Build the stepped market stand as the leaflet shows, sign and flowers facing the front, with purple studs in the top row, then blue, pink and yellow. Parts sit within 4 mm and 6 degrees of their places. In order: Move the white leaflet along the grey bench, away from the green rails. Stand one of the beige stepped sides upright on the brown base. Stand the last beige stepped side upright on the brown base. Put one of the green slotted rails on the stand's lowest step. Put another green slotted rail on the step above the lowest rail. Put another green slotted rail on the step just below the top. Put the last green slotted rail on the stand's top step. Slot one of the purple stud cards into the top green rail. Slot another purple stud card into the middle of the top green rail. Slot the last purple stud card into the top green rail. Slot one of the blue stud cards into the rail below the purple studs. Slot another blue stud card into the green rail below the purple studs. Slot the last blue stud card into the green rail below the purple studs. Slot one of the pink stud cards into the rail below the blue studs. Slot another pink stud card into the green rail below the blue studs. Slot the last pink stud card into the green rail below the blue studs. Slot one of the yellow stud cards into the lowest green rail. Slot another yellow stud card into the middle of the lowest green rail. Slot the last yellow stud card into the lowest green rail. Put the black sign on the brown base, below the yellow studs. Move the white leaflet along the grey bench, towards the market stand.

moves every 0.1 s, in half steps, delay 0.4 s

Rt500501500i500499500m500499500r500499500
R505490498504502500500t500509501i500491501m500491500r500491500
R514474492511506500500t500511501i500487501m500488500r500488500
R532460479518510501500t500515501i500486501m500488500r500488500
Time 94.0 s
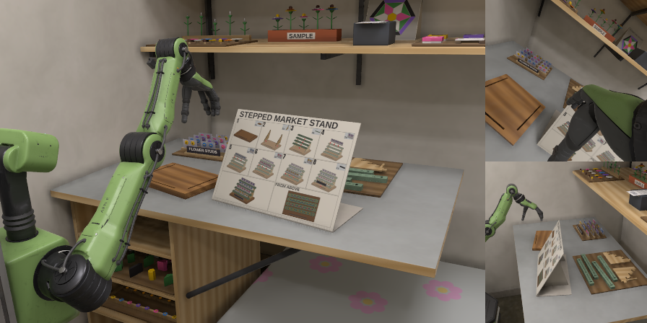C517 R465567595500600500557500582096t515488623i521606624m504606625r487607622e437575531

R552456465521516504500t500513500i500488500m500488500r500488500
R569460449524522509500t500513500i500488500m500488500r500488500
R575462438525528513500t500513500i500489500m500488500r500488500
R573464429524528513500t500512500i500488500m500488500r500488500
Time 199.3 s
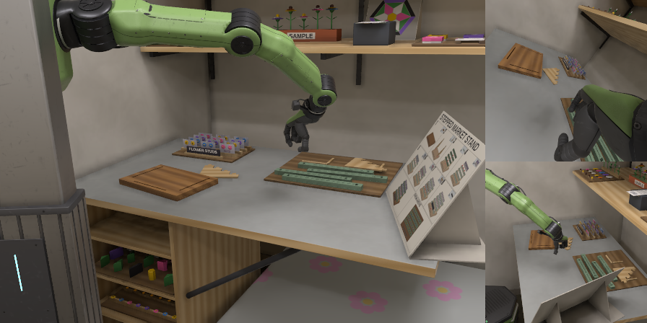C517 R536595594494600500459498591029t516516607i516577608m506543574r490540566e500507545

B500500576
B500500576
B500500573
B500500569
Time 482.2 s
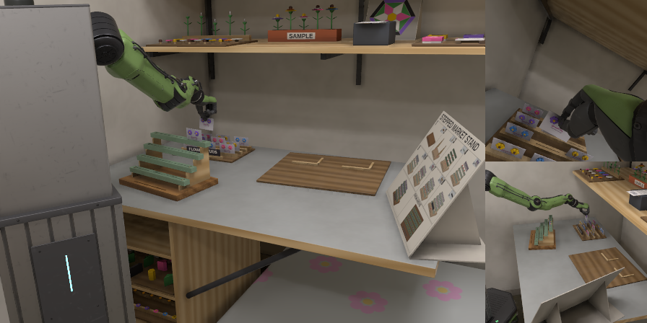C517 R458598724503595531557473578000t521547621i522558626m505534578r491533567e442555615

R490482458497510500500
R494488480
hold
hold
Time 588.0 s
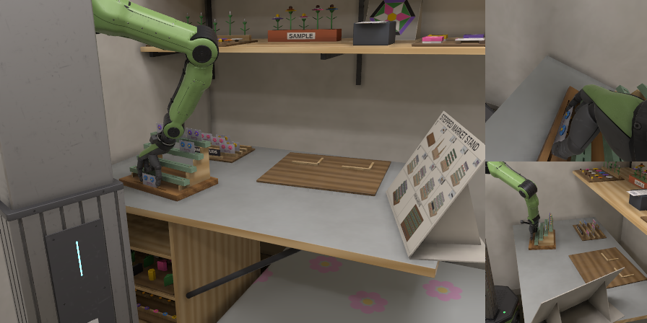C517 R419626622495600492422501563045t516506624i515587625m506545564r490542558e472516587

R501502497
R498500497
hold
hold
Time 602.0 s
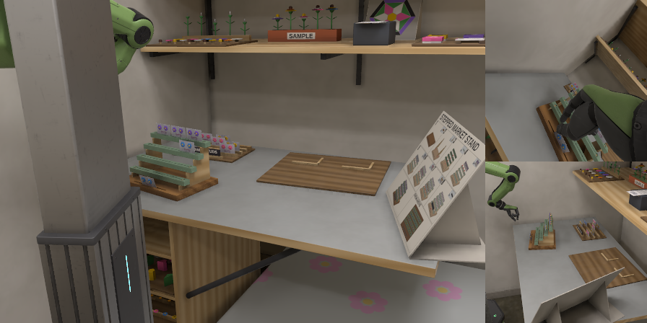C517 R393595609527594519516476596000t520537625i521557626m506534578r490533567e425504590

R549488510521520497500
R532492505514514498500
R516494503508508499500
hold
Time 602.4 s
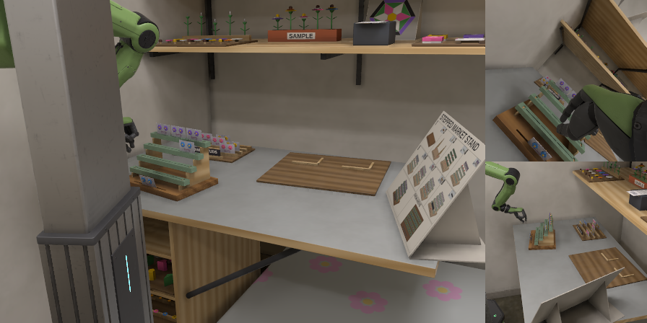C517 R410594615534589531542456580000t520537625i521557626m506534578r490533567e429506586

hold
hold
R500504500
R500514500e500516500
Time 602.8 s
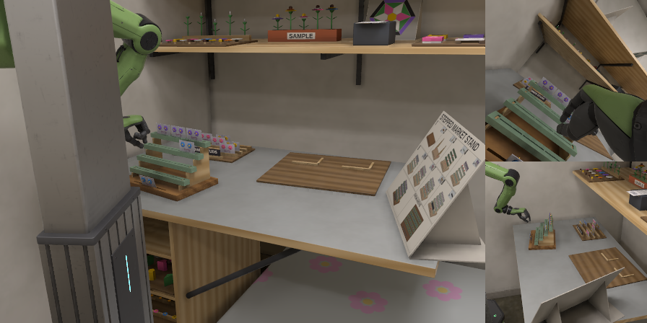C517 R418592617538584538550447568000t520537625i521557626m506534578r490533567e431507584

R500528500e500530500
R498544500e500542498
R498554500e501550496
R500552498e501550496
R500546498e500544498
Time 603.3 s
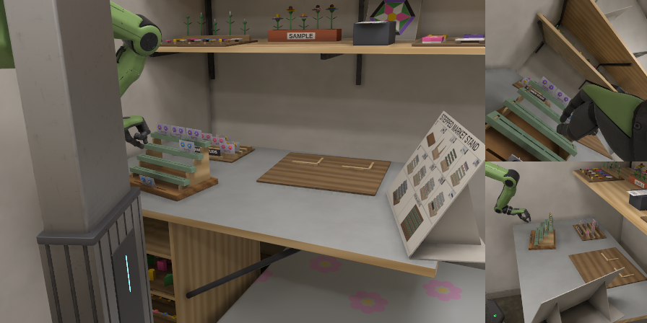C517 R418593617539584537550447568000t520537625i521557626m506534578r490533567e431508584

R500546498e500544500
R500546498e500544500
R500544498e500544500
R498540498e500540502
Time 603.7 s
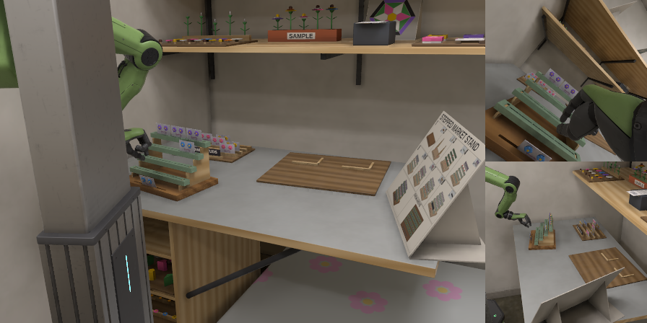C517 R418604617539585537550447568000t520537625i521557626m506534578r490533567e431519584

R498530498e499534504
R500514500e499518506
hold
R500498500
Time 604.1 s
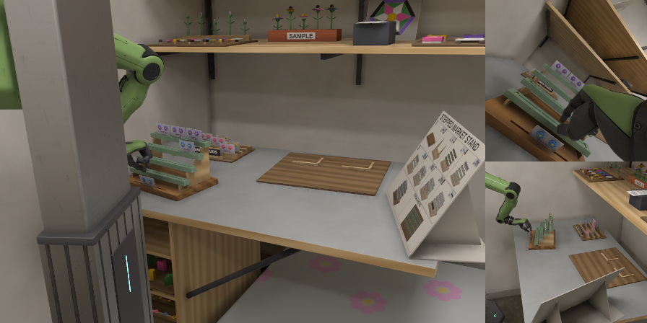C517 R418613617539585537550447568000t520537625i521557626m506534578r490533567e431528584

hold
hold
R496502499
R492506497
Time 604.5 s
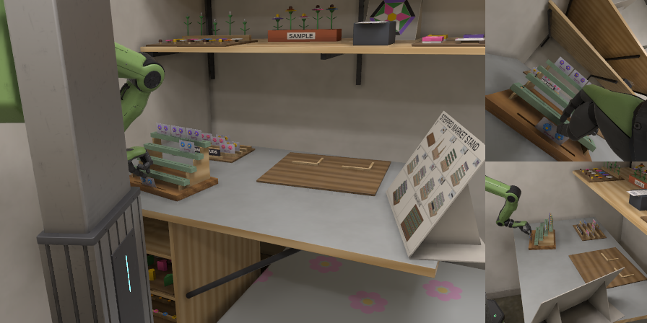C517 R418617617539584538550447568000t520537625i521557626m506534578r490533567e431533584

R496510499498502500500
R500514502496502499500
R502516502496500501500
R502514502496500501500
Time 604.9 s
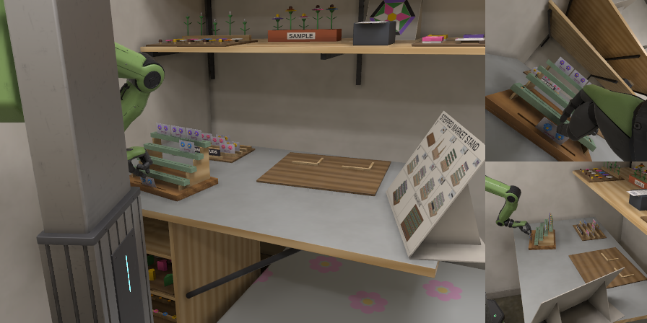C517 R417618617539584537550447568000t520537625i521557626m506534578r490533567e431533584

R500510500
R498506498
R498504498500500502500
hold
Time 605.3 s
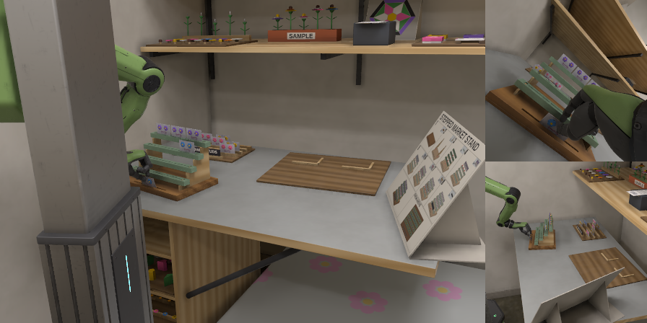C517 R417621617539585535551449569000t520537625i521557626m506534578r490533567e431535583

Ri500499499
Ri500498499
Rt502509497i500500499
Ri500498499
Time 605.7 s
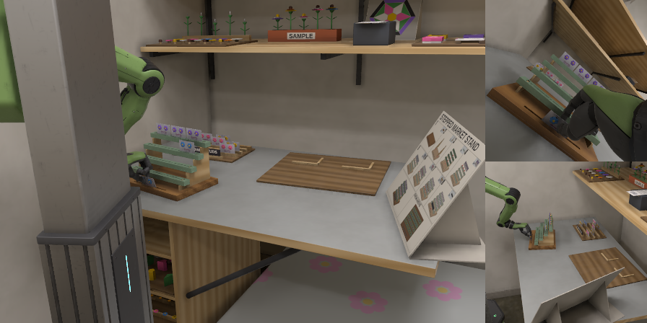C517 R417622617538586534551450570000t520537625i521558626m506534578r490533567e431536582

Rt501508498i500497500
Ri499496500
Rt500504499i499495499
Rt500506498
Rt500508497
R500500500t501509496i501495498
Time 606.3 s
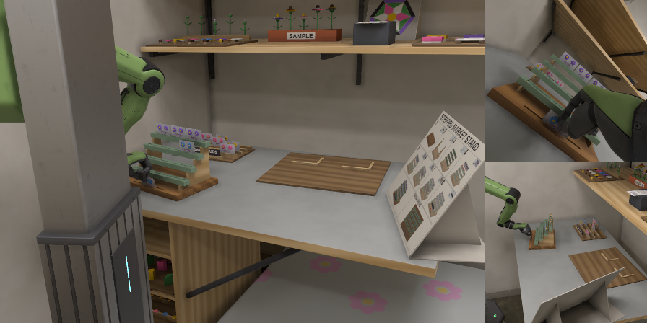C517 R417622617538586534551450570000t521544622i521558625m506534578r490533567e431536582

Rt501510496
Rt501509496i501495498
hold
hold
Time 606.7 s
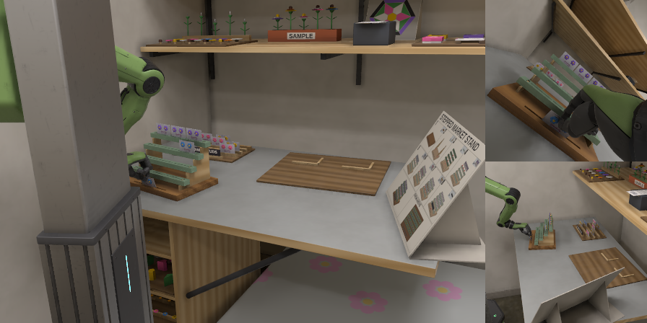C517 R417622617538586534551450570000t521546622i520557626m506534578r490533567e431536582

R500494500
R500482500e500484500
R500472500e500472498
R500468500e500470498
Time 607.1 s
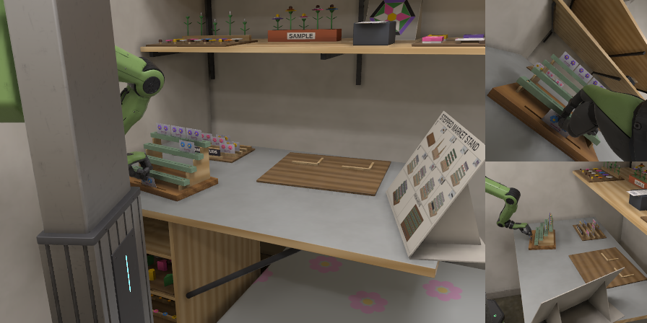C517 R417622617538586534551450570000t521547622i522559626m506534578r490533567e431536582

R500480500e500480500
hold
hold
hold
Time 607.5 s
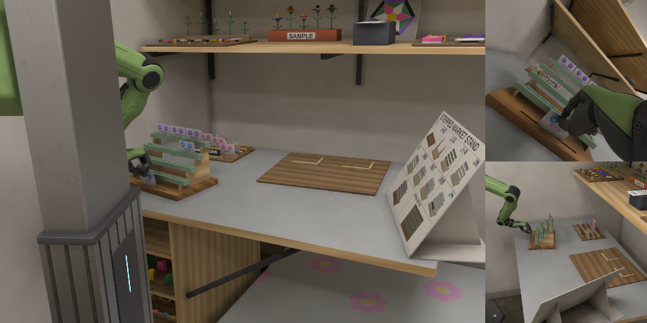C517 R417618617538586534551450570000t521548622i522559626m506534578r490533567e431533583

hold
R486488487496494499500
R467482476489486502500
R447488463481480505500
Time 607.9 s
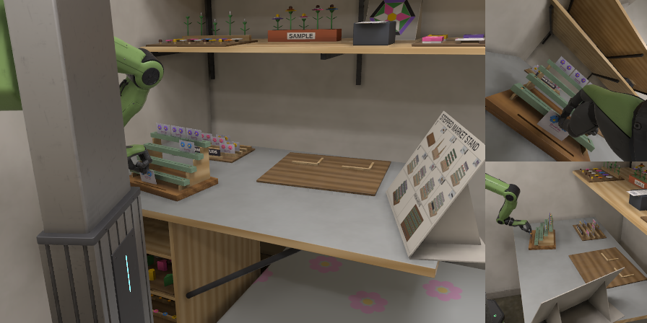C517 R417616617538586534551450570000t521548622i522559626m506534578r490533567e431530583

R433498452472476508500
R418504444468470511500
R409504440465466512500
R405502439465464512500
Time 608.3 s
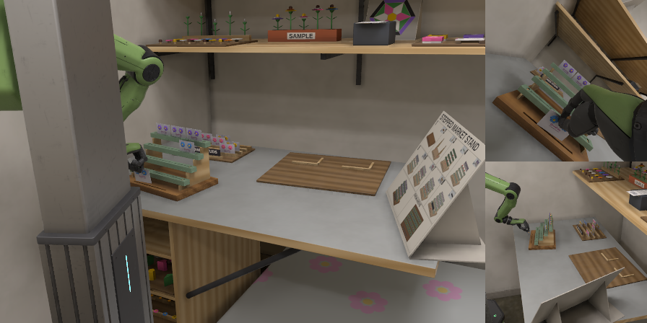C517 R412614613535588532547454576000t521548622i522559626m506534578r490533567e431528584

R405502439467462515500
R404498441469460517500
R404494443472460520500
R406490446474460520500
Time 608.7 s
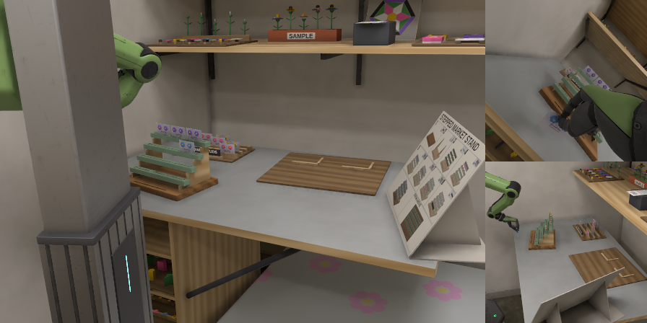C517 R393615601522596516529478593000t521548622i522559626m506534578r490533567e429526586

R407488448476458522500
R407486448478458525500
R409484448478458525500
R413482449480460525500
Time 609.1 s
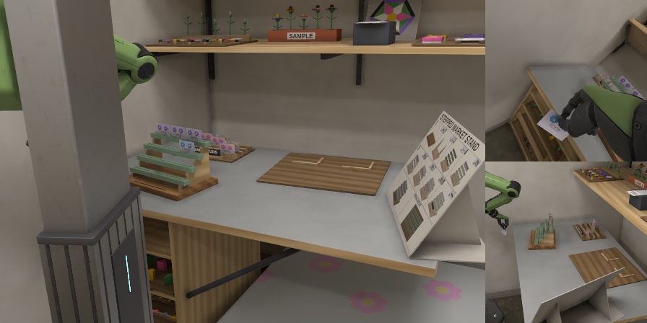C517 R372614587507600499501501600000t521548622i522559626m506534578r490533567e426527588

R416480447479460527500
R420478446479460529500
R428476445481462529500
R443476452484470526500
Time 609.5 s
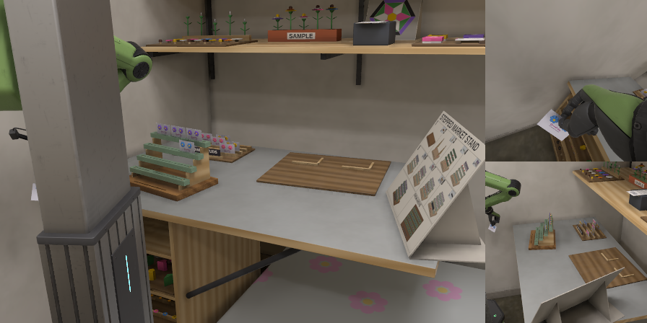C517 R351611575493598482468514594000t521548622i522559626m506534578r490533567e422526592

R460480461487478520500
R474486471491486515500
R485492481494492509500
hold
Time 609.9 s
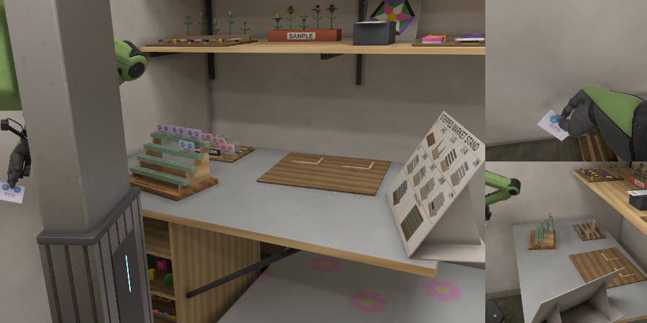C517 R335605563481592465439517577000t521548622i522559626m506534578r490533567e418525594

R498500498498498502500
hold
hold
hold
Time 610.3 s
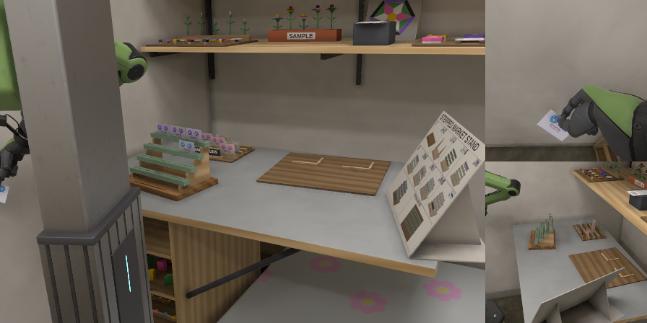C517 R330602557477588458430516570000t521548622i522559626m506534578r490533567e417527594

B500500495
B500500485
B500500474
B500500465
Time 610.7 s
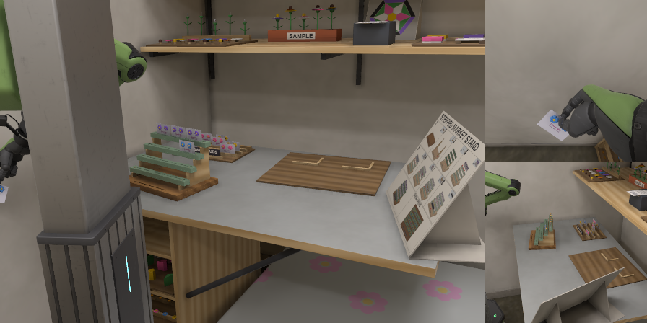C517 R329602557477587457430516570000t521548622i522559626m506534578r490533567e417526594

R502500500 B501500456
B501500447
B500500439
B500500433
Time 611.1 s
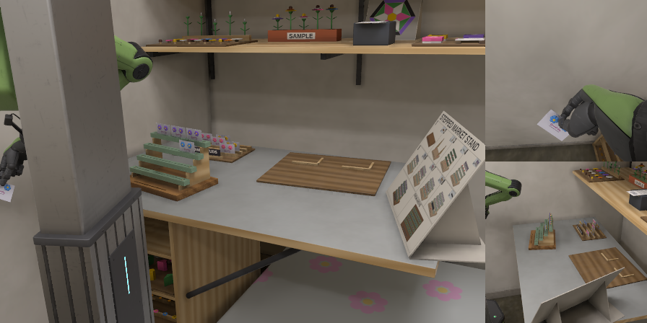C517 R334602560475587458434516573000t521548622i522559626m506534578r490533567e422526593

B501500428
B501500425
R500500500 B500500422
B500500421
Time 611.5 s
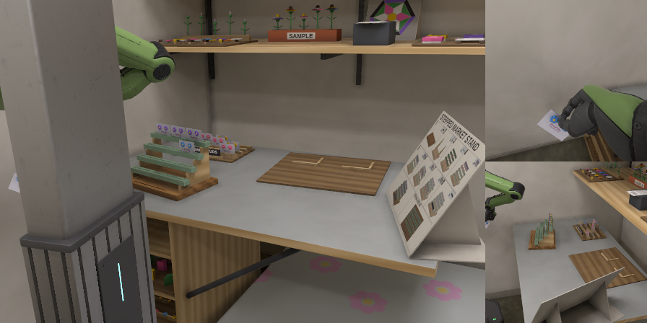C517 R348603569468587463447516583000t521548622i522559626m506534578r490533567e439526587

B501500421
R500498500502502499500 B501500423
B500500425
R500500500500500500500 B500500429
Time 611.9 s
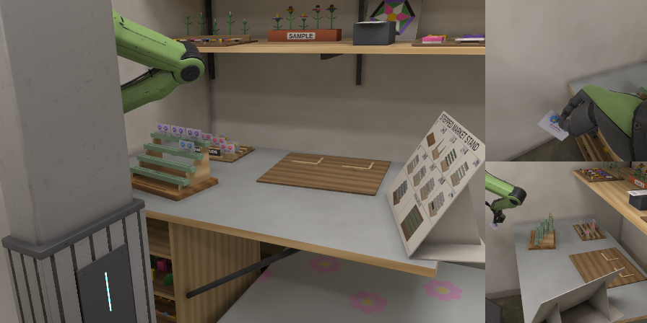C517 R370603577460587471468516593000t521548622i522559626m506534578r490533567e462526574

B501500435
R500500500 B501500442
B500500451
B500500459
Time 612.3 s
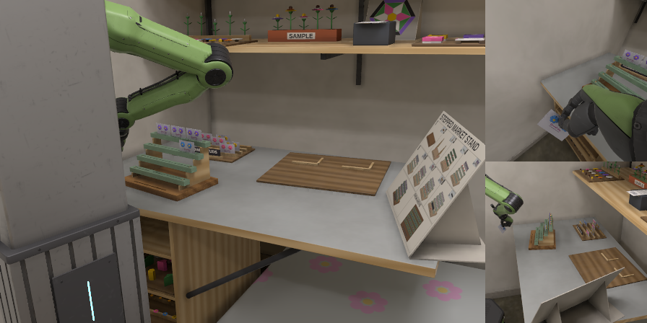C517 R393602580455588482491516598000t521548622i522559626m506534578r490533567e482527555

B500500468
B500500478
B500500489
R497500500 B503500493
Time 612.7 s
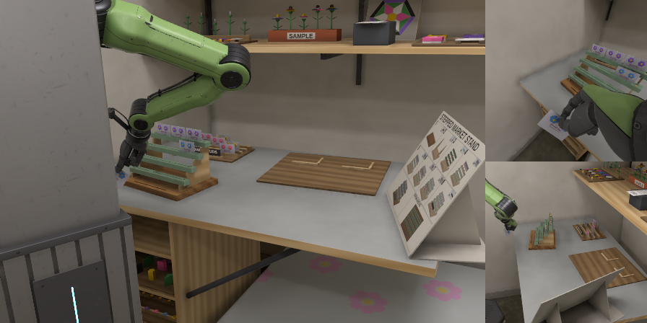C517 R410603579452587490508516598000t521548622i522559626m506534578r490533567e494526538

B509500484
B517500466
B525499450
R500500503 B531498440
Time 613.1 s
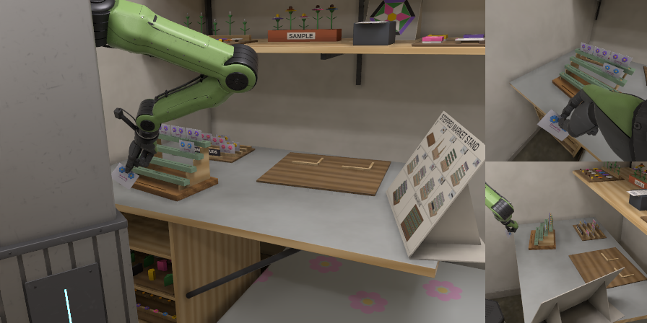C517 R415603578452587492513516598000t521548622i522559626m506534578r490533567e498526531

B533498436
B531498439
B527499447
B521499460
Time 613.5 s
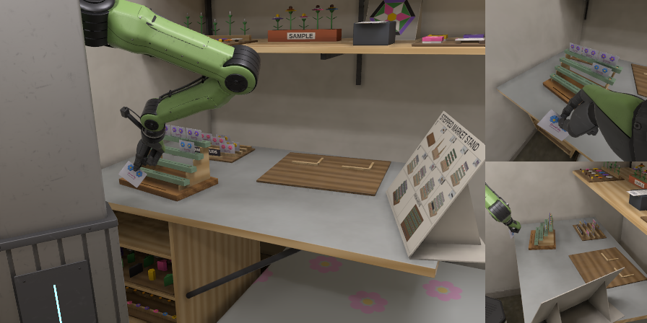C517 R422602582451587498524516596000t521548622i522559626m506534578r490533567e498527526

B513500475
B506500493
B507500512
B515500530
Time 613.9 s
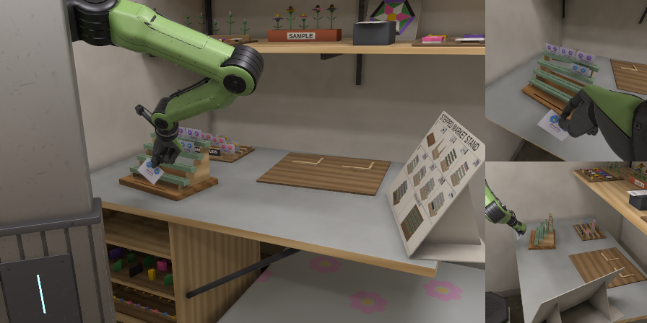C517 R434602587452587506541516590000t521548622i522559626m506534578r490533567e499526519

R497500505500498500500 B524501545
B532501557
B537502564
B539502569
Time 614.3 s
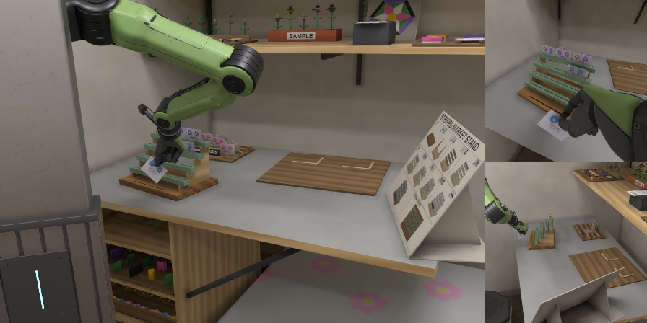C517 R434602590452587507541516590000t521548622i522559626m506534578r490533567e499526520

B539502568
B537502563
B532502556
B525501544
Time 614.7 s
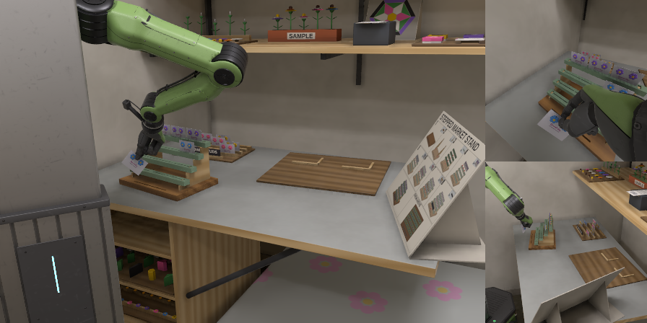C517 R412602612451587498524516596000t521548622i522559626m506534578r490533567e491526551

B516501528
B506500513
R504498495 B493500510
B481500521
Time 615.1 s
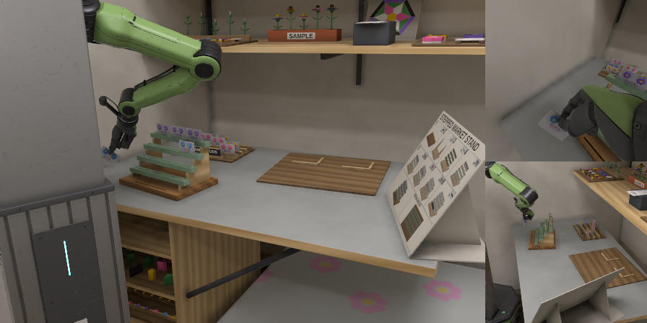C517 R386602630453587489506516599000t521548622i522559626m506534578r490533567e474526586

B473500531
B476500529
R499500498 B487500516
hold
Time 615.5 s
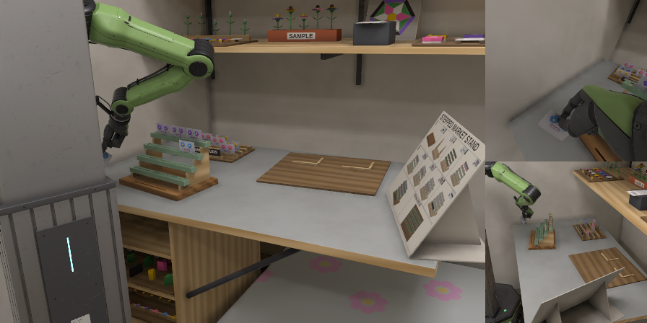C517 R381602631453587486500516599000t521548622i522559626m506534578r490533567e469526595

hold
hold
hold
hold
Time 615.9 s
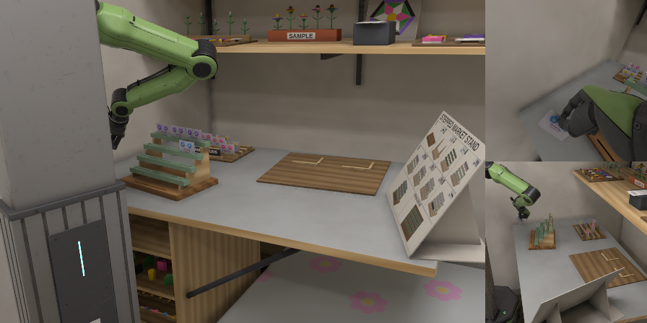C517 R380602624454587484494515599000t521548622i522559626m506534578r490533567e470526594

R507490512500504493500 B500500500
R515484528502510485500
R532488543507516477500
R548494550511522472500
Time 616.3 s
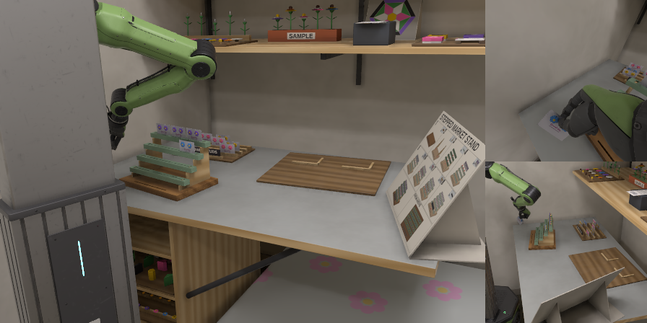C517 R380602625454587483494516599000t521548622i522559626m506534578r490533567e470526594

R564494549515528467500
R573490544515530464500
R576480530515532464500
R577472513514534463500
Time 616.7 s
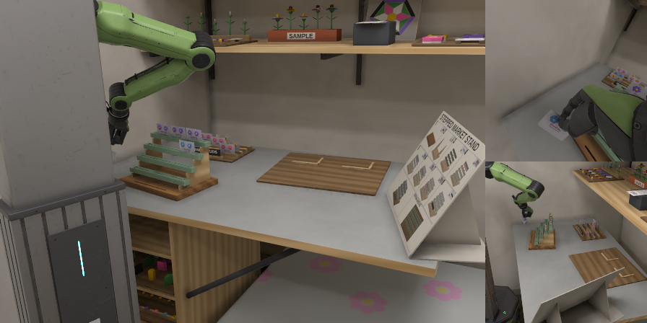C517 R386600633465593490505512599000t521548622i522559626m506534578r490533567e468521603

R583466497514534463500
R588464489512536464500
R593468490514536463500
R594476495514534465500
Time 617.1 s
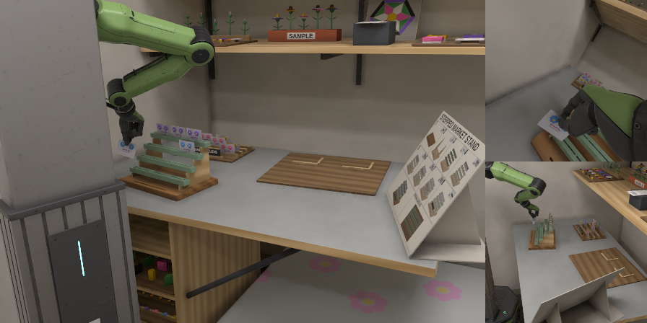C517 R402597641489599506529497596000t521548622i522559626m506534578r490533567e467517608

R581486501512528471500
R563498505508522479500
R541508505503514486500
R524512504498508494500
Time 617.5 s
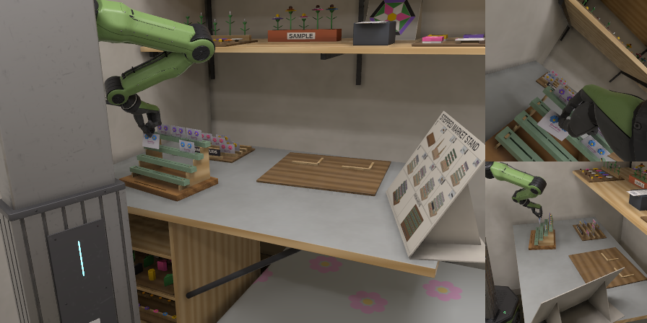C517 R422590640519597516549477584000t521548622i522559626m506534578r490533567e467516608

R509508504498504497500
hold
R500500500
hold
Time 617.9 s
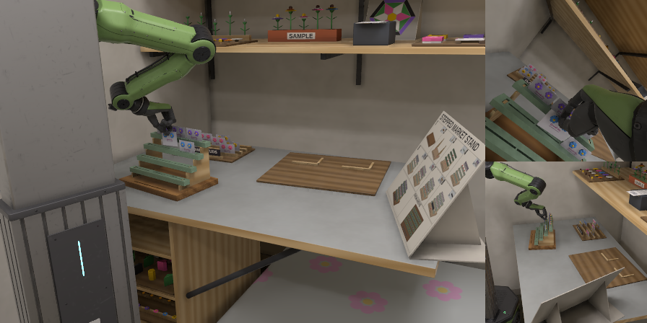C517 R435590641533593516557466575000t521548622i522559626m506534578r490533567e467516607

hold
R500502500
R499506503498502501500
R499508503
R498506501
R500504500498500501500
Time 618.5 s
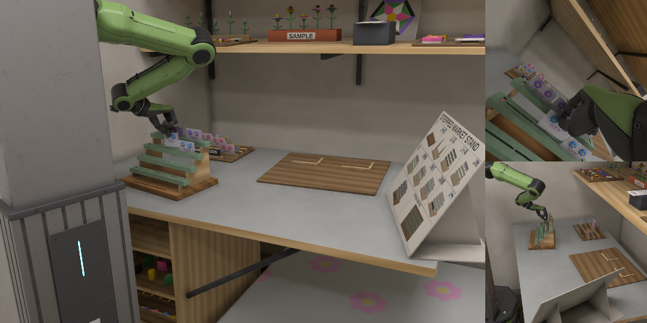C517 R436591641535593515557466575000t521548622i522559626m506534578r490533567e468518605

R499504498
R498502501
R497502502501500502500
R498504501503500505500
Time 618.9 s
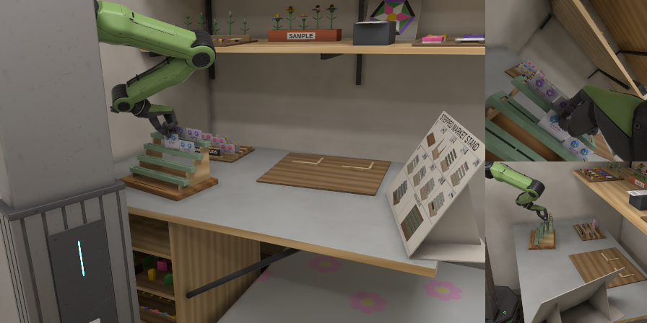C517 R436593642534593514558468575000t521548622i522559626m506534578r490533567e468520604

R503504498505500508500
R508504497507500507500
R506504498506500506500
R503502498
